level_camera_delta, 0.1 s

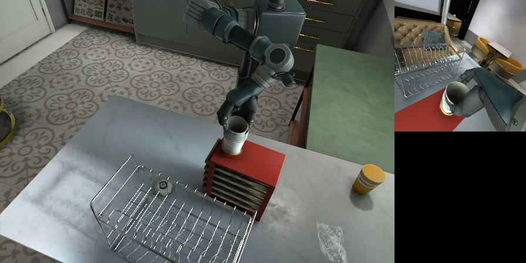R 149 576 581, -1 96 -28, -98 -5 -17, 59, tips 15 11 125, 24 86 125, 7 83 125, -10 42 58, -22 41 53. Base. Camera 947, 3 73 69, 100 -5 0

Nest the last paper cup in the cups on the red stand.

R500501500500500500485t500502500i500498500m500498500r500500500l501499501 B500500500
